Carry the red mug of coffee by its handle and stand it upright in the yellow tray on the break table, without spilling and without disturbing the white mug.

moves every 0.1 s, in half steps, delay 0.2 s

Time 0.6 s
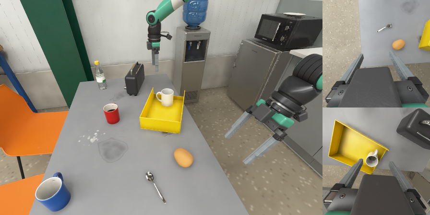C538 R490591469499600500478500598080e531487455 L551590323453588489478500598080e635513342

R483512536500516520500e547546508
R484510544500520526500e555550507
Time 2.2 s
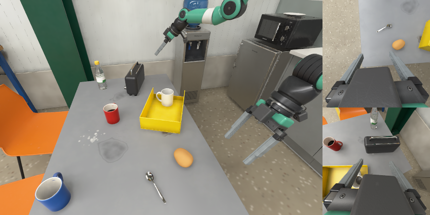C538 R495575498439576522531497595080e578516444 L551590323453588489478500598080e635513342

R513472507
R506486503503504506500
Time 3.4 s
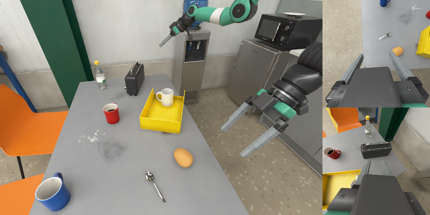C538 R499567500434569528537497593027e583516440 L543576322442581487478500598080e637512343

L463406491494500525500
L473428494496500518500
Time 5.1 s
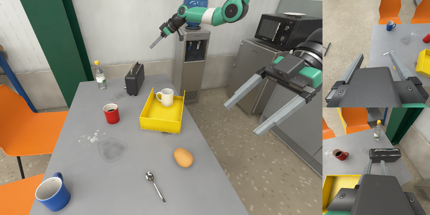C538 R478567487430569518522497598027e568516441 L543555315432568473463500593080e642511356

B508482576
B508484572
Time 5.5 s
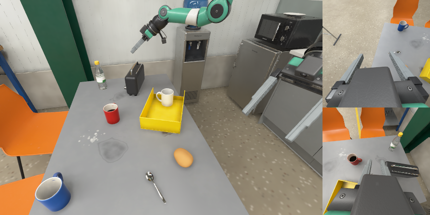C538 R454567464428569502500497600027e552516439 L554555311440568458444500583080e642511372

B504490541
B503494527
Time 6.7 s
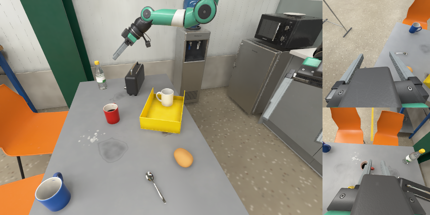C538 R440568445429569491485497599027e542517436 L563556309447568450431500573080e640511381

R500548500e500548500 L500548500e500548500
R500558500e500550500 L500558500e500550500
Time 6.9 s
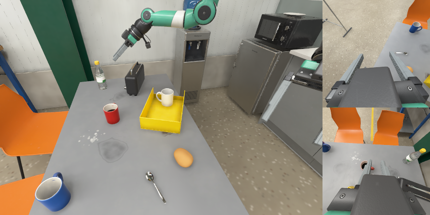C538 R440570445429569491485497599027e542520436 L563558309447568450431500573080e640515381

R500562500e498552500 L500562500e500552500
R500560500e498552500 L500560500e500552500
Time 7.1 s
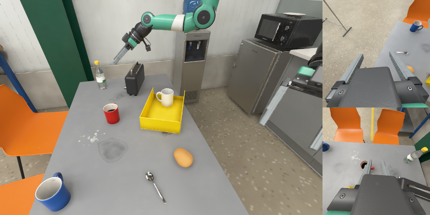C538 R440575445429569491485497599027e542524436 L563563309447568450431500573080e640519381

R500554500e500552500 L500554500e500552500
R500552500e500552500 L500552500e500552500
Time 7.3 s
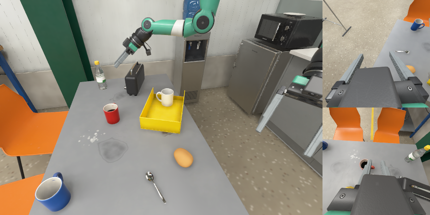C538 R440580445429569491485497599027e542529436 L563568309447568450431500573080e640524381

R500552500e500552500 L500552500e500552500
R500552500e500552500 L500550500e500552500
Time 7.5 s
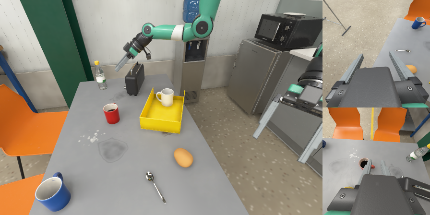C538 R440585445428569491485497599027e542533436 L563573309447568450431500573080e640528381

R500552500e500552500 L500552500e500552500
R500550500e500552500 L500550500e500552500
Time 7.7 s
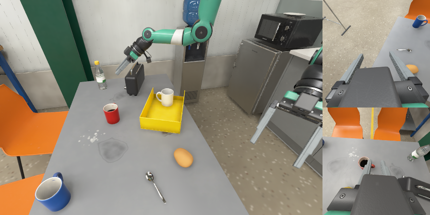C538 R440590445429569491485497599027e542538436 L563578309447568450431500573080e640533381

R500552500e500552500 L500552500e500552500
R500550500e500552500 L500550500e500552500
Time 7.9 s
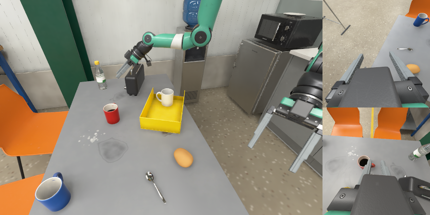C538 R440594445429569491485497599027e542543436 L563582309447568450431500573080e640537381

R500552500e500552500 L500552500e500552500
R500552500e500552500 L500552500e500552500
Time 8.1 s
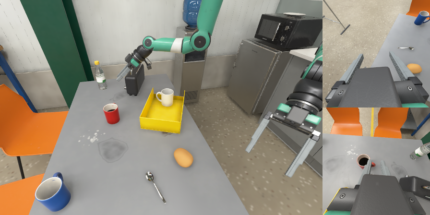C538 R440599445429569491485497599027e542547436 L563587309447568450431500573080e640542381

R500554500e500552500 L500552500e500552500
R500552500e500552500 L500552500e500552500
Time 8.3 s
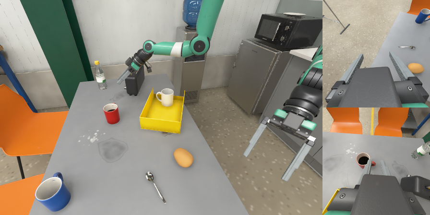C538 R440603445429569491485497599027e542552436 L563591309447568450431500573080e640546381

R500550500e500552500 L500552500e500552500
R500550500e500552500 L500552500e500552500
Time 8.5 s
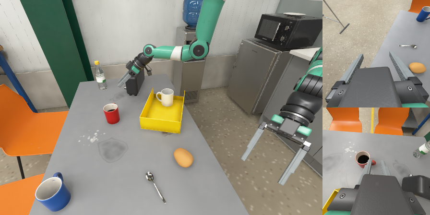C538 R440608445429569491485497599027e542556436 L563596309447568450431500573080e640551381

R500552500e500552500 L500552500e500552500
R500552500e500552500 L500552500e500552500
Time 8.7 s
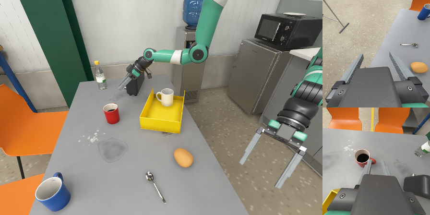C538 R440612445429569491485497599027e542561436 L563600309447568450431500573080e640555381

R500552500e500552500 L500550500e500552500
R500550500e500552500 L500548500e500552500
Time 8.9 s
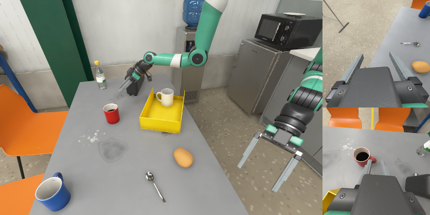C538 R440617445429569491485497599027e542565436 L563605308447568450431500573080e640560381

R500544500e502552500 L500544500e500552500
R500534500e502548500 L500534500e500548500
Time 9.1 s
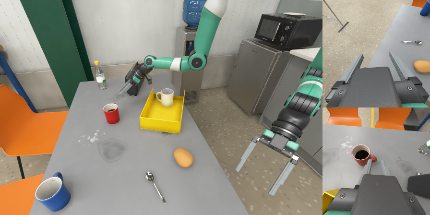C538 R440621445429569491485497599027e542570436 L563609309447568450431500573080e640564381

R500522500e502534500 L500522500e500532500
hold
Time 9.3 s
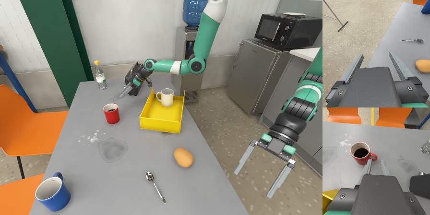C538 R440625445429569491485498599027e542574436 L563613308447568450431500573080e640569381

hold
L500502500
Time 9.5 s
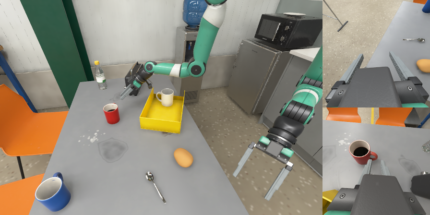C538 R440627445429569491485497599027e542576436 L563615309447568450431500573080e640571381

hold
hold
R490516501500500498500
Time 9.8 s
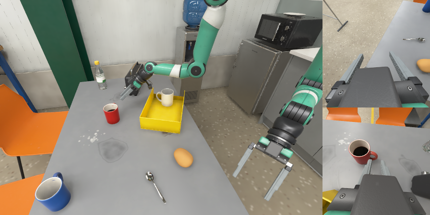C538 R440627445429569491485497599027e542576436 L563615309447568450431500573080e640571381

R478532500499498494500
R466548499497498492500
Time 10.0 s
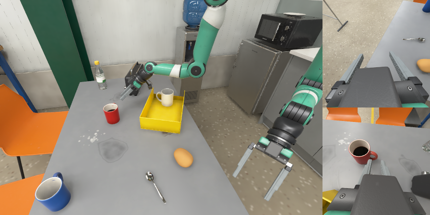C538 R440627445429569491485498599027e542576436 L563615309447568450431500573080e640571381

R460554498497496490500
R461552495497498492500
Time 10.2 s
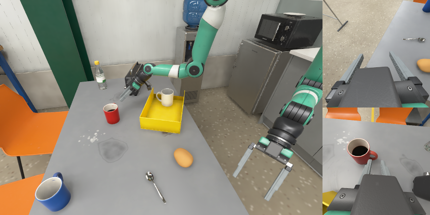C538 R437631445430571490484498599027e538575437 L563615309447568450431500573080e640571381

R465546495
R469536495
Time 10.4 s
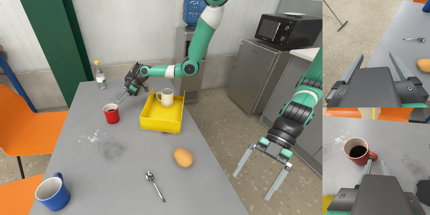C538 R433636445432573488483500599027e532574438 L563615309447568450431500573080e640571381

R473532494
R474528496
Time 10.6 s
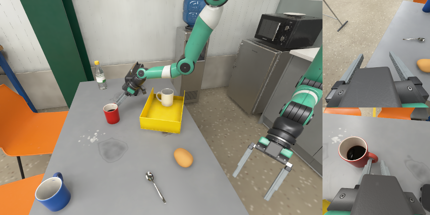C538 R430640444433573488483500599027e528573439 L563615309447568450431500573080e640571381

R478526496
R480522498
